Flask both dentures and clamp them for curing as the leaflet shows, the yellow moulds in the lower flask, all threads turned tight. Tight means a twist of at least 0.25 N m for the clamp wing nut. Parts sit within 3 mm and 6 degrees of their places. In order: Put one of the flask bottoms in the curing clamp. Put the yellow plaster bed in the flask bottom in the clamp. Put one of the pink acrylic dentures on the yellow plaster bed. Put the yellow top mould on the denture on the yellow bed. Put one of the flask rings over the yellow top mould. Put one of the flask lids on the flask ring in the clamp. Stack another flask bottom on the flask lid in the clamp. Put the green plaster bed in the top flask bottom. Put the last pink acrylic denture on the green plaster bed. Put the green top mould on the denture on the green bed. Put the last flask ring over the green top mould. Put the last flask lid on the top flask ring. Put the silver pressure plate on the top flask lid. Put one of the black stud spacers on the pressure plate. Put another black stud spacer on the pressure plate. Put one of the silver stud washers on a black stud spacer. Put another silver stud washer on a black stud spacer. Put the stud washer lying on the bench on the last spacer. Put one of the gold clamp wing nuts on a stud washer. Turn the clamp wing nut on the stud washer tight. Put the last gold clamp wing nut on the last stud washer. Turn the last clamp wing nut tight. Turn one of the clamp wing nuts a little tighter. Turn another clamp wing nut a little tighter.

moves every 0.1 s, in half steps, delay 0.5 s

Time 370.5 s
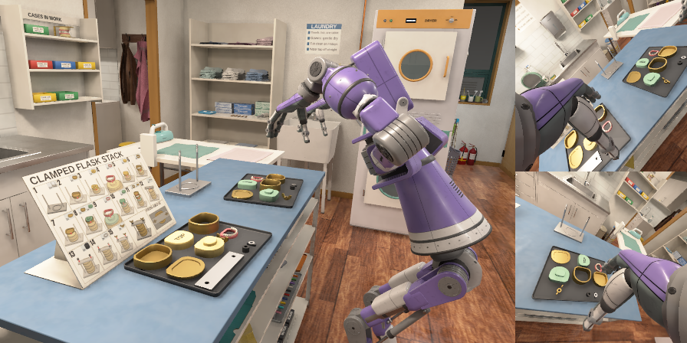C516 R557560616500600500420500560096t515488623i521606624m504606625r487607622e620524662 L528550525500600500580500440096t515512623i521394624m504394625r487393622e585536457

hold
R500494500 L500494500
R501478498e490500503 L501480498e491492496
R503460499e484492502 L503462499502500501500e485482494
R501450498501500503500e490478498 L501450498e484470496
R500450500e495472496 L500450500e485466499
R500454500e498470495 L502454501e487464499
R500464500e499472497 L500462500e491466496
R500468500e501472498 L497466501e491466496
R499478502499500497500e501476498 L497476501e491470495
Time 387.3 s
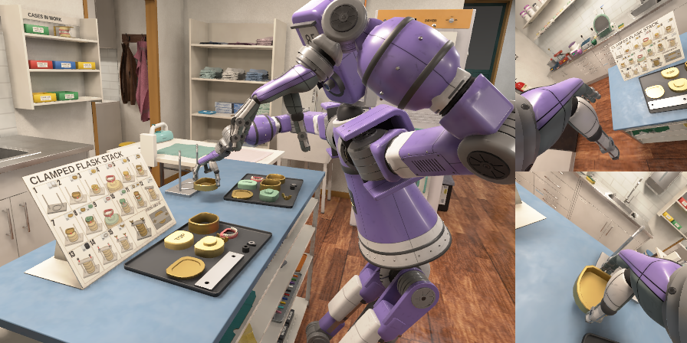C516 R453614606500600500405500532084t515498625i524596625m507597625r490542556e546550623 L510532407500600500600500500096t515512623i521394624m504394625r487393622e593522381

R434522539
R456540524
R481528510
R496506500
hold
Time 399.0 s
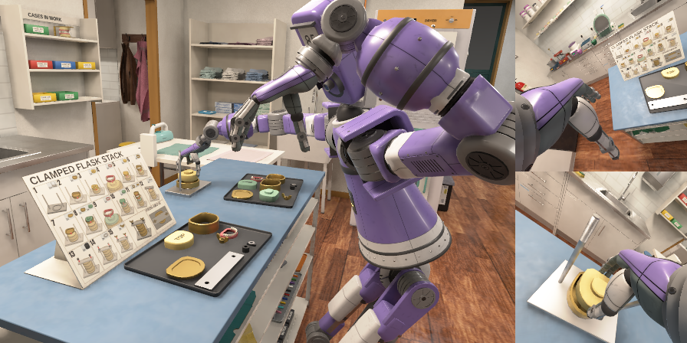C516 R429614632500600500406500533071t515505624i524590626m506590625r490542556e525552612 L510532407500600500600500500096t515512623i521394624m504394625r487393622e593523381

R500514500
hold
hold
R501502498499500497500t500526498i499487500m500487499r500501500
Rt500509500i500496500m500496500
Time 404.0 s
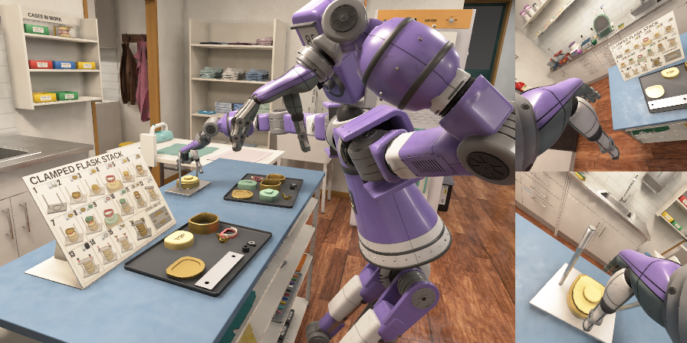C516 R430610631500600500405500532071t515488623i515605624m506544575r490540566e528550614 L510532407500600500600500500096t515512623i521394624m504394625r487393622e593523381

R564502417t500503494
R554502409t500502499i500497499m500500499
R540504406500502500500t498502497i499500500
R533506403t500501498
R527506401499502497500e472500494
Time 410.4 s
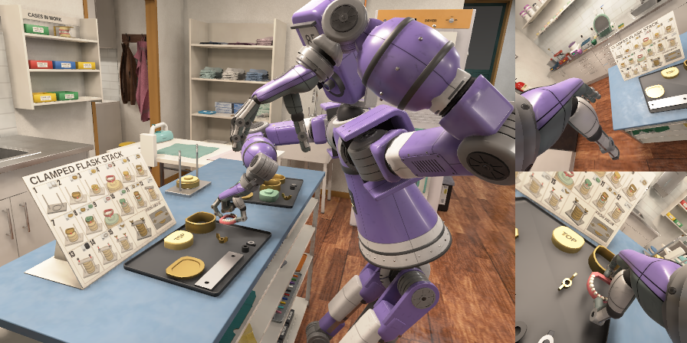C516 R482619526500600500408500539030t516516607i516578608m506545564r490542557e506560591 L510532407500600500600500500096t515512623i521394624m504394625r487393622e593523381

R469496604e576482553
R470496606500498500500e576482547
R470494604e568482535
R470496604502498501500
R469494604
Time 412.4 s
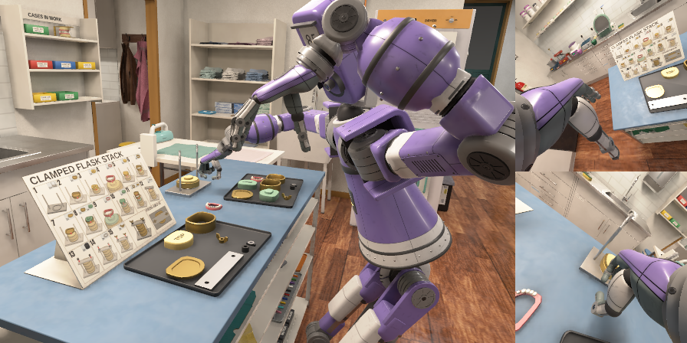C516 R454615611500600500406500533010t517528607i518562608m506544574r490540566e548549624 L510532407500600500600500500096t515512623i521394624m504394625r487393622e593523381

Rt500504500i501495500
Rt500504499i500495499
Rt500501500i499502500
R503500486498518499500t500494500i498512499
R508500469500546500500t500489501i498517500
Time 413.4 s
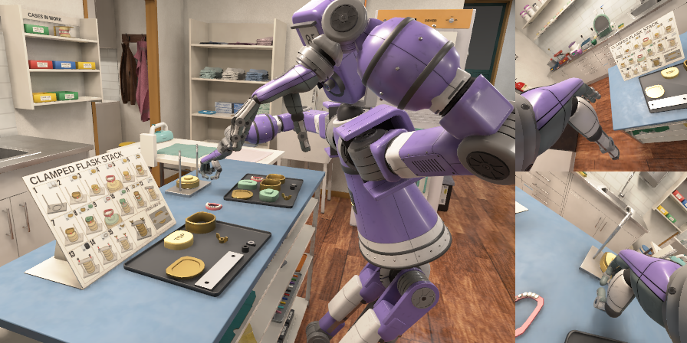C516 R455615608500600500413500549008t517531607i518563608m506544574r490540566e546549623 L510532407500600500600500500096t515512623i521394624m504394625r487393622e593522381

R511500455501564498500t499497502i500501501e434510460
R512502453501564498500e436512456
R512504451501562498500e439514453
R512506453500564500500t501500500e445516453
R511510461500562500500e453508456
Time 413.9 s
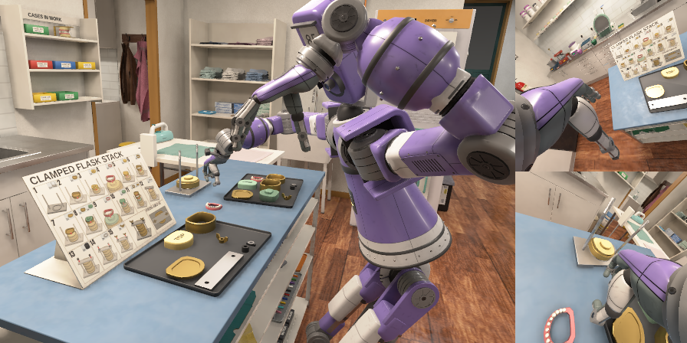C516 R458615596500600499455500589036t515512612i515582614m506544574r490540566e531552616 L510532407500600500600500500096t515512623i521394624m504394625r487393622e593522381

R508520469501552498500e459500461
R506530474501538498500e471496470
R504526484500522500500e482500480
R502510494
hold
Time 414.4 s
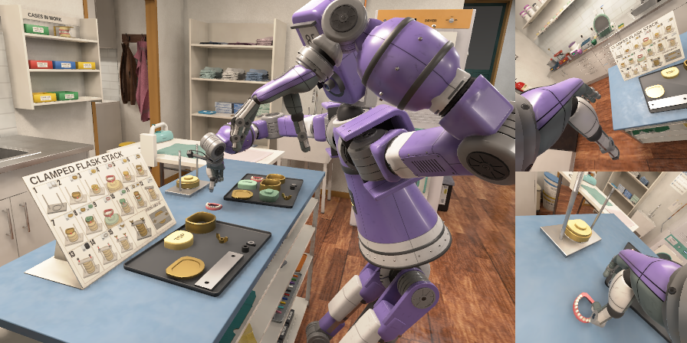C516 R462616584500600500514500599037t515511613i515583614m506544574r490540566e516555604 L510532407500600500600500500096t515512623i521394624m504394625r487393622e593522381

R500500500
hold
hold
R499518502500502500500
R499536502500504500500
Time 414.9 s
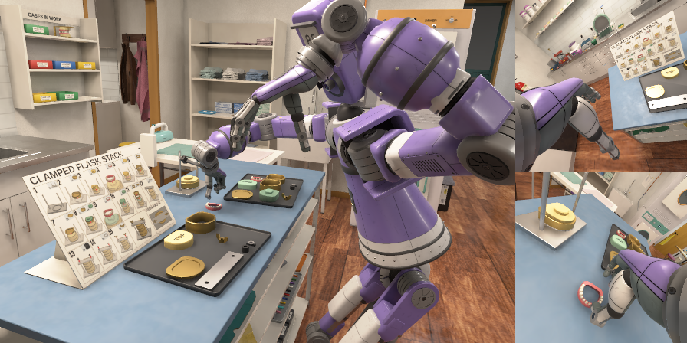C516 R463621580500600500532500595037t516511613i515583614m506544574r490540566e511555599 L510532407500600500600500500096t515512623i521394624m504394625r487393622e593523381

R500544500
R500540500500502500500
R500536500
R500526500
R500516500
hold
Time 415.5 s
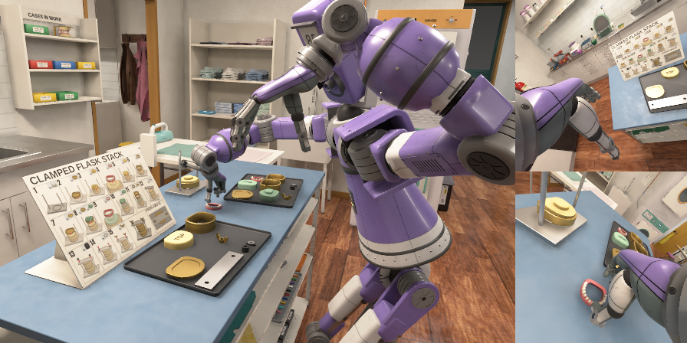C516 R462627580500600500534500594037t516511613i515583614m506544574r490540566e511558598 L510532407500600500600500500096t515512623i521394624m504394625r487393622e593523381

hold
hold
R500504500t501505494i501495494
R500506500
Ri501495495
R500502500t500500499i500501500
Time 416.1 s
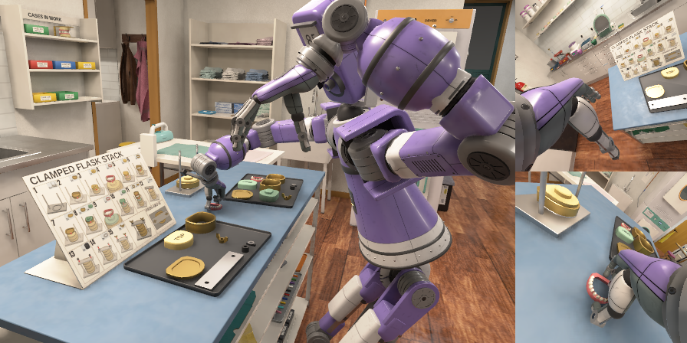C516 R462633580500600500534500594037t515511613i515583614m506544574r490540566e511561597 L510532407500600500600500500096t515512623i521394624m504394625r487393622e593523381

R500502500t500502500i500498500m500500499r500500499
R500504500t500504500i500496500m500500497r500500497
hold
R500504500m500500497r500500497
Rm500500497r500500497
Rm500500497r500500497
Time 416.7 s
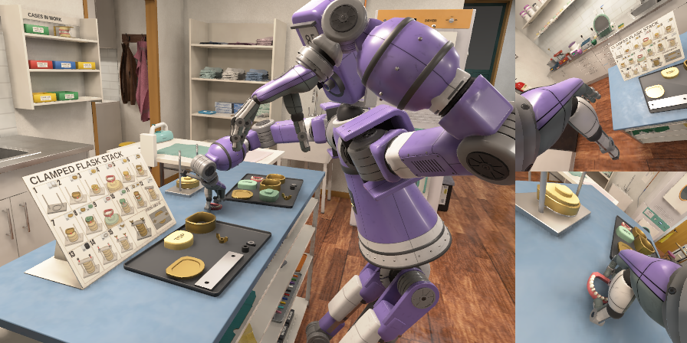C516 R462634580500600500534500594031t516515608i516579609m506544574r490540566e511561597 L510532407500600500600500500096t515512623i521394624m504394625r487393622e593523381

Rm500500497r500500497
hold
Rm500500497r500501498
hold
hold
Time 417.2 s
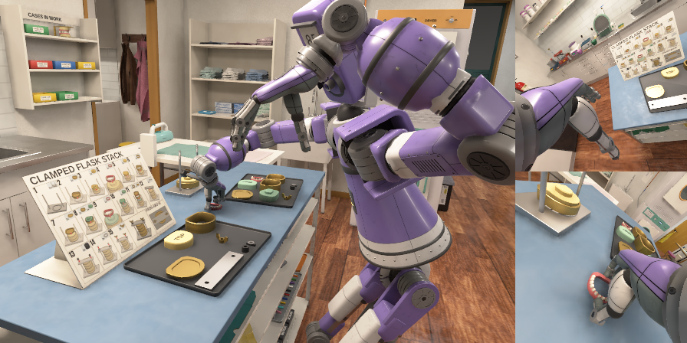C516 R462634580500600500534500594030t516516608i516578608m506544569r490540561e511561597 L510532407500600500600500500096t515512623i521394624m504394625r487393622e593523381

R500496500m500501498r500501499
R500486500
R500470500
R500454500e501474509
R501448503e501472509
R499448508500496500500e506472513
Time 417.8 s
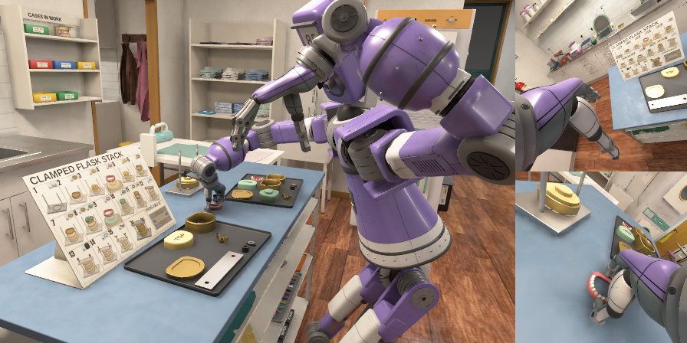C516 R462634580500600500534500594030t516516608i516578609m506544565r490541558e511561597 L510532407500600500600500500096t515512623i521394624m504394625r487393622e593523381

R495460518500478500500
R496472528500458500500
R495486536500446500500
R492492542500442500500
R491494546500440500500
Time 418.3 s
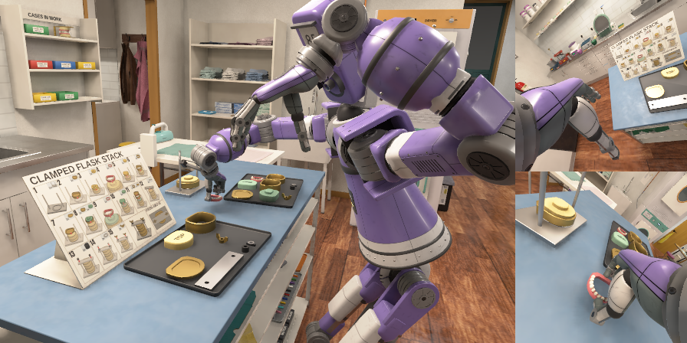C516 R462622581500600500533500594030t516516608i516578609m506545564r490542558e512555599 L510532407500600500600500500096t515512623i521394624m504394625r487393622e593522381

R492494544500440500500e554482542
R493494547500438500500
R491494546500438500500
R490496543500440500500
R488494542499440502500
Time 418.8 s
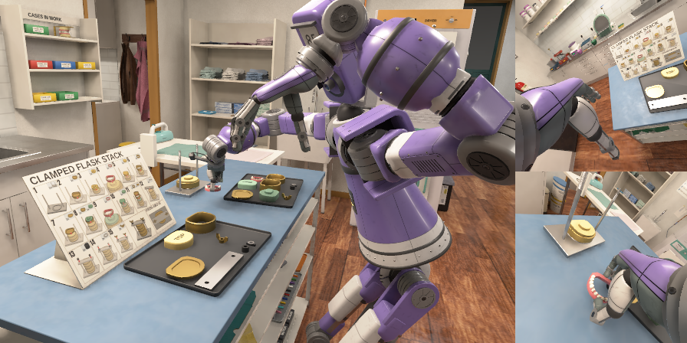C516 R460618591500600500485500599030t516516608i516578609m506545564r490542558e522551610 L510532407500600500600500500096t515512623i521394624m504394625r487393622e593523381

R485494544499438502500
R483496543500438500500
R480496541500442500500
R473496543500448500500
R455496556499466502500
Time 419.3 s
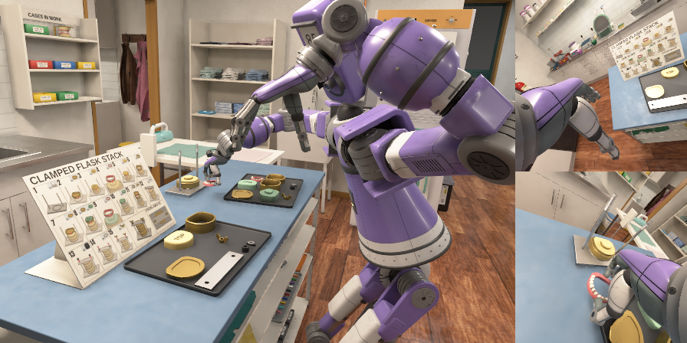C516 R457616603500600500432500574030t516516608i516578609m506545564r490542558e539548620 L510532407500600500600500500096t515512623i521394624m504394625r487393622e593522381

R435498567e453496484
R421500566
R415500559
R426510547
R443516536
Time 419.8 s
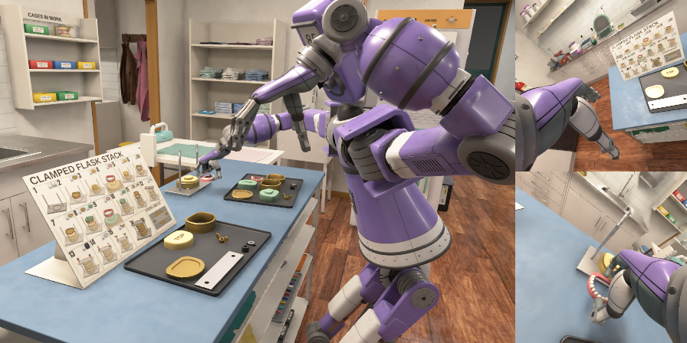C516 R450615616500600500406500534030t516516608i516578609m506545564r490542558e544548623 L510532407500600500600500500096t515512623i521394624m504394625r487393622e593522381

R469512518
hold
hold
hold
R500508500
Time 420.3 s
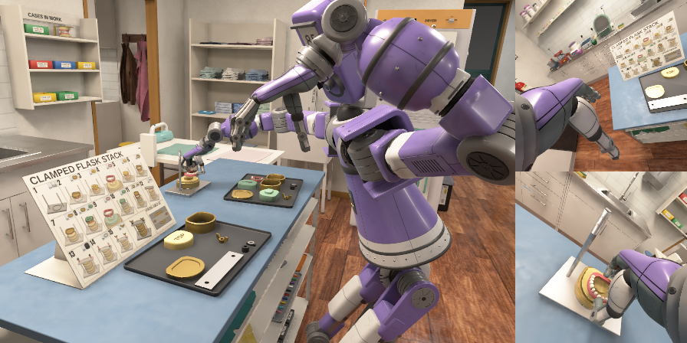C516 R430617631500600500406500533030t516516608i516578609m506545564r490542558e525551612 L510532407500600500600500500096t515512623i521394624m504394625r487393622e593523381

R497514501
R498520499
R500520500
R500512500
R500504500
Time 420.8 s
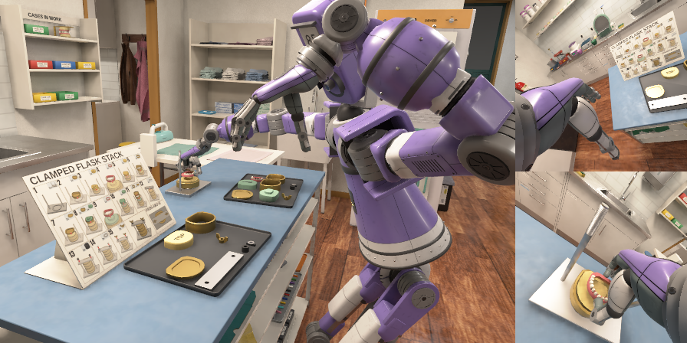C516 R429617631500600500406500533030t516516608i516578609m506545564r490542558e524551611 L510532407500600500600500500096t515512623i521394624m504394625r487393622e593523381

hold
hold
hold
Rt500502500
Rt500501500i500499500
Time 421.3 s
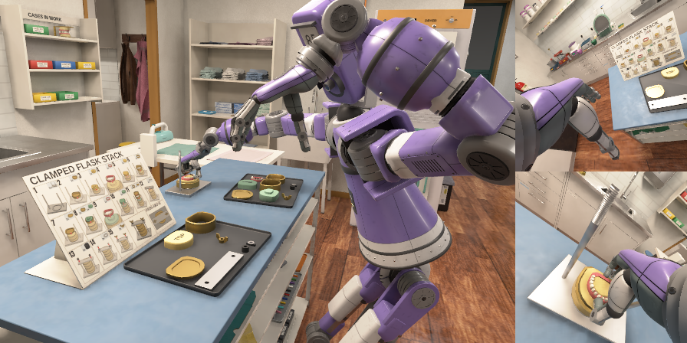C516 R429621631500600500406500533031t516515608i516578609m506545564r490542558e523553610 L510532407500600500600500500096t515512623i521394624m504394625r487393622e593523381

Rt500499501i500500501
Rt500498502i500501502
Rt500498504i500502504
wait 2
R500504500t499499501i499501501
R500502500i499501501
R500500500
Ri500501501
R500496500
R500490500
R500480500i500501500m500500502r500500501
R500470500t500499500i500501499m500499505r500499504
R500466500m500499507r500499505
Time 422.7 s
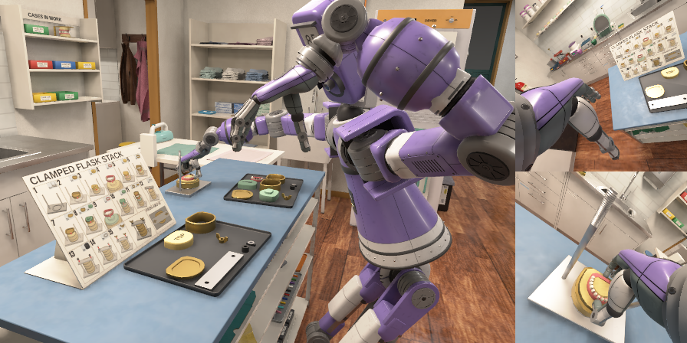C516 R429620631500600500406500533034t515513612i515580613m506545564r490542558e523553611 L510532407500600500600500500096t515512623i521394624m504394625r487393622e593523381

R500470500m500499507r500499505
R500482500r500499504
R500494500m500500503r500499503
R500500500
Rr500500501
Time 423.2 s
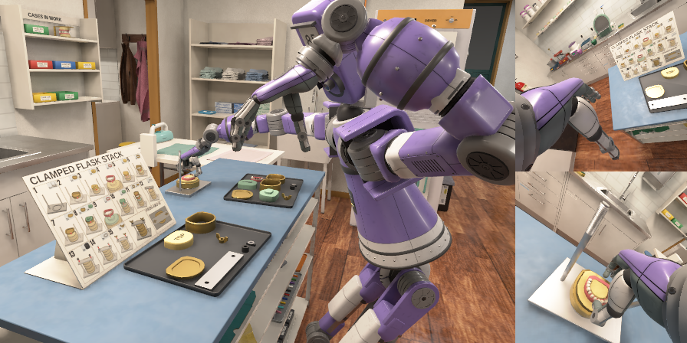C516 R429615631500600500406500533035t515513612i515581613m506544567r490541560e524550612 L510532407500600500600500500096t515512623i521394624m504394625r487393622e593523381

hold
Rt501498502i500504504m500500504
Rt502491509i502511510m499501521
Rt500484511i505519511m499522542
Rt499481508i505516507m500555545
Rt499485503i506509503m501554529
Ri504503501m501541509
